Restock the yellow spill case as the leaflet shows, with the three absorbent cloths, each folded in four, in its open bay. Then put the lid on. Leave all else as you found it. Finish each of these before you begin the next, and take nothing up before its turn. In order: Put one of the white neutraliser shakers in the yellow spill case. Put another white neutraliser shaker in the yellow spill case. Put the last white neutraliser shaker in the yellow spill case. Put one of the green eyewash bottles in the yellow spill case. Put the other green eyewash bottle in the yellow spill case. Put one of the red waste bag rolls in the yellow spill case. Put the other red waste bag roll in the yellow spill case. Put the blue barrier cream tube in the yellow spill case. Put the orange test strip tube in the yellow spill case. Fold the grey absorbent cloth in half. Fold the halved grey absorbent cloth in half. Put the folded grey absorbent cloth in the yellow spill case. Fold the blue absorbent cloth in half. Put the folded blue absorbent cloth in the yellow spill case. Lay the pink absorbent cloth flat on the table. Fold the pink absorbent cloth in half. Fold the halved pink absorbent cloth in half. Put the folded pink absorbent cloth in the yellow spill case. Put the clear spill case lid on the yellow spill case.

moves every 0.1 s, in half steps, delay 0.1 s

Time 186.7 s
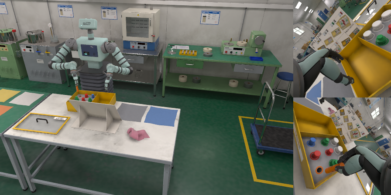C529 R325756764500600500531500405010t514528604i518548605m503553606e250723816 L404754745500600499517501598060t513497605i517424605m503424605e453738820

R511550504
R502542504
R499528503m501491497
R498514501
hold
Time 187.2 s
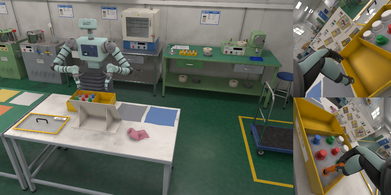C529 R327767764500600500531500405010t514528604i518548605m504553606e253728819 L404754745500600499517501598060t513497605i517424605m503424605e453738820

hold
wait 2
R499496503498500501500
R500496504499500503500
R500498504497500504500
R502500504495500504500
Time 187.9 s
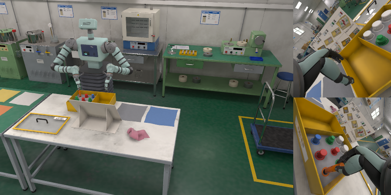C529 R327766764499600499531500405010t514528604i518548605m504553606e253728819 L404754745500600499517501598060t513497605i517424605m503424605e453738820

R503502505495500507500
R503502505495500507500
R502504504
R499508503
R497510504
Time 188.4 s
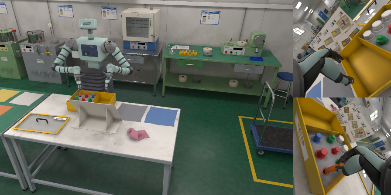C529 R328768764494600495531497405010t514528604i518548605m504553606e254729819 L404754745500600499517501598060t513497605i517424605m503424605e453738820

R499510503
R498508501498500501500
R498506501
R499508503500500500500m500490495
R499508503
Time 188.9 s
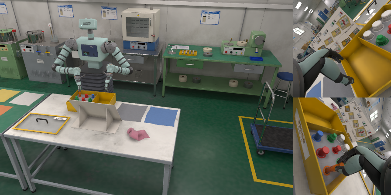C529 R327771764494600495531497405010t514528604i518548605m504553606e255730820 L404754745500600499517501598060t513497605i517424605m503424605e453738820

R499508503
R499508503
R499508503
R499508503
R499508503
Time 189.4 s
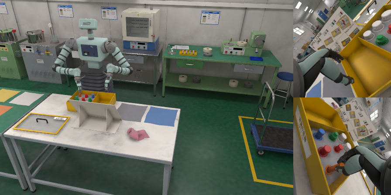C529 R327774764494600495531497405009t514528604i518548605m503553605e255731821 L404754745500600499517501598060t513497605i517424605m503424605e453738820

R498510501
R498510501
R501508502e501498497
R501506502
R499508503
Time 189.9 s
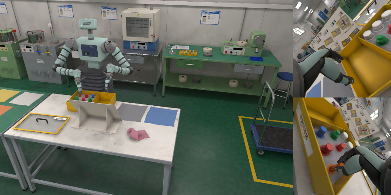C529 R328778764494600495531497405009t514528604i518548605m503553605e255732821 L404754745500600499517501598060t513497605i517424605m503424605e453738820

R499510503
R499508503
R499508503
R498508501
R498508501
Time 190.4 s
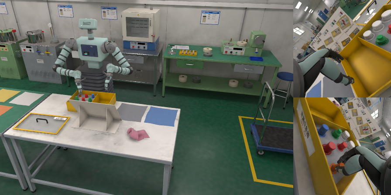C529 R328781764494600495531497405009t514528604i518548605m503553605e256733822 L404754745500600499517501598060t513497605i517424605m503424605e453738820

R499508503
R499506503
R499504503
Rt499514495
R498496501t500516494i499494498m501490495
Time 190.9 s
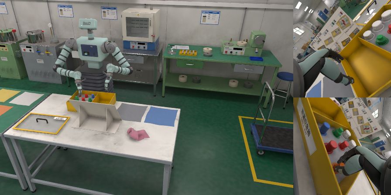C529 R328783764494600495531497405009t514528604i518547604m503552605e256733822 L404754745500600499517501598060t513497605i517424605m503424605e453738820

hold
Rm501489495
R499498503
hold
hold
Rt499509497i500497499m501493497
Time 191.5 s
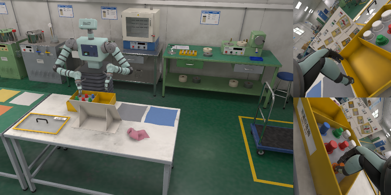C529 R328783764494600495531497405009t514529604i518547605m503553605e256733822 L404754745500600499517501598060t513497605i517424605m503424605e453738820

Rt500502500i500499500m500499500
Rt500499500i500501500m500501500
Rt500499500i500502500m500502500
Rt500498500i500503500m500502500
Rt500498500i500503500m500502500
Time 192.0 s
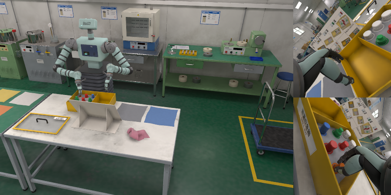C529 R328783764494600495531497405014t514526604i518549605m503555605e256733822 L404754745500600499517501598060t513497605i517424605m503424605e453738820

Rt500493500i500510500m500506500
Rt499493500m501505500
Rt499495500m501503500
hold
Ri500501501
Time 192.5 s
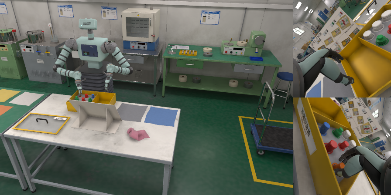C529 R328783764494600495531497405028t513519604i518559605m503560606e256733822 L404754745500600499517501598060t513497605i517424605m503424605e453738820

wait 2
R499488503 L495496503i500501500m500501500
R499480503 L488498503t500499500
R498470501 L484498503t500495500i500503500m500502500
R498462501 L479496501t500499500i500502500m500502500
R499460503500502500500 L472498502500502500500t500497500i500503500
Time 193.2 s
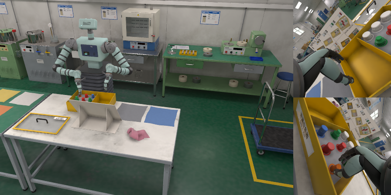C529 R327777764494600495531497405028t513519604i518559606m503560606e255732821 L401754745500600499517501598056t513495605i517426605m503426605e451739818

R499460503500504500500t500499500i500501500m500501500 L470500503t500492500i500506500m500504500
R495462503502510499500 L470498503t500498500i500502500m500501500
R490464503501516497500t500498500i500502500m500502500 L469496504t500492500i500505500m500504500
R486466502501518497500 L469498504500502500500t500502500i500499500m500501500
R479468501501520497500t500498500i500502500e496498500 L469498504t500501500i501500500m500502500
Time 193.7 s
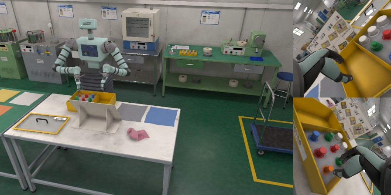C529 R325767764495600497520498402031t513518604i518561606m503561606e256732821 L393754745501600499519500598046t513489605i517431605m503429605e446741814

R471470500499520498500m500501500 L470498503i500499500
R467470500499518498500t500498500i500502500m500502500 L470498503500502500500m501500500
R461472501501518497500 L469498504t500496500i500503500m500501500
R455474504502520499500t500498500 L470498503t500499500i500502500m500502500
R451476504502520499500 L470498503501502502500t500497500i500503500
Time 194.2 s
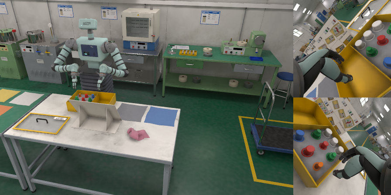C529 R316760764497600498502498400035t512516604i518563606m503563606e252731823 L384755745501600500520500598046t513489605i518432605m504430605e440743811

R445480502501518497500t500498500i500502500m500501500 L470498503t501491499i500506500m500504500
R443482501501518497500 L470498503t500499500i500501500m500501500
R438484501502518499500m500502500 L470498503t500493499i500505499m500503499
R441488502500518500500e467484520 L473500504500502500500t499503500i500499500m500501500
R448492503499516498500t500499500 L477498502t500502500
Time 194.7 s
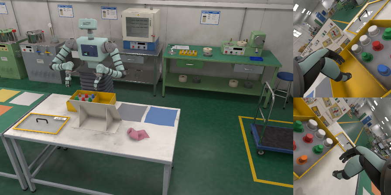C529 R300756764499600500484499401038t512514604i518565606m503565606e244728829 L376755746500600500521500598036t513484604i518437605m503434605e434745808

R459494502502510499500 L484496503
R472496502500506500500 L490498503
R486496502500504500500 L496498502
L499498503
hold
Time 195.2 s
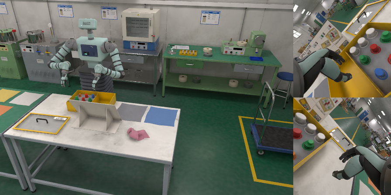C529 R293755764500600500478500402039t512513604i518565606m503566606e240726832 L373755746500600500521500598040t513487604i518435605m503434605e432745808

hold
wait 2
B500502500
B501507500
B503515501
B504523502
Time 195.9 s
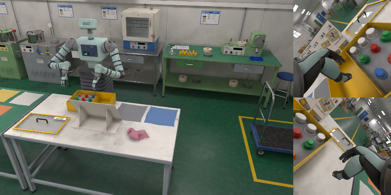C529 R294755763500600500478500402039t512513604i518565606m503566606e243726830 L375755745500600500521500598040t513487604i518435605m503434605e435745806

B505530502
B506537502
B507544503
B508549504
B509554504
